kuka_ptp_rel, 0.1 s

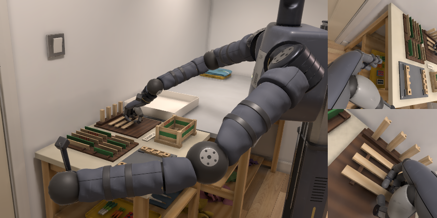R joints 54 54 -79 88 31 -55 76, 596 -352 14, 1 0 -100, 93 -38 1, 6, tips 17 31 107, 18 60 107, 6 44 73, -10 40 65, -21 39 59. L joints 45 36 -27 42 103 -91 7, 566 279 112, -50 -83 -26, -81 33 49, 96, tips 15 12 123, 21 -106 124, 4 -106 125, -13 -107 122, -28 -104 102. Torso joints 685. Camera 314 1068 609, 9 -94 -34, -99 -11 4

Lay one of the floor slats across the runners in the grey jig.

R: PTP_REL {A1 0.45, A2 0.35, A3 0.28, A4 1.23, A5 0.32, A6 -1.14, A7 -0.07}
R: GRIP(0.0)
R: SET_thumb({thumb_x 1.0, thumb_y 0.4, thumb_z 0.4})
R: SET_index({index_x -0.1, index_y -1.6, index_z 0.0})
R: SET_middle({middle_x 0.0, middle_y 0.1, middle_z -1.1})
R: SET_ring({ring_x 0.0, ring_y 0.0, ring_z -1.1})
L: PTP_REL {A1 -0.06, A2 0.05, A3 0.03, A4 0.08, A5 0.04, A6 -0.01, A7 0.00}
